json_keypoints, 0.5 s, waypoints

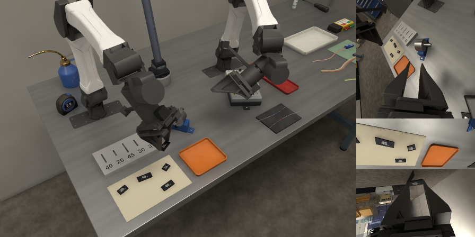R 412 -211 131, 49 32 -81, -46 88 7, 34. L 318 40 160, -15 -78 -61, -56 58 -60, 27. Camera 870 -440 731, -61 37 -70, 52 85 1
{"right": {"points": [354.0, -249.1, 229.0, 424.7, -234.4, 129.5, 399.7, -186.8, 133.3]}, "left": {"points": [335.2, 133.4, 233.0, 304.7, 53.4, 145.7, 330.6, 26.7, 173.6]}}

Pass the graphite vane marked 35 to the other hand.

{"right": {"points": [286.3, -194.0, 244.6, 357.3, -133.8, 164.8, 316.1, -104.1, 166.6]}, "left": {"points": [357.2, 98.0, 272.1, 341.9, 15.3, 183.4, 340.2, -11.9, 221.2]}}
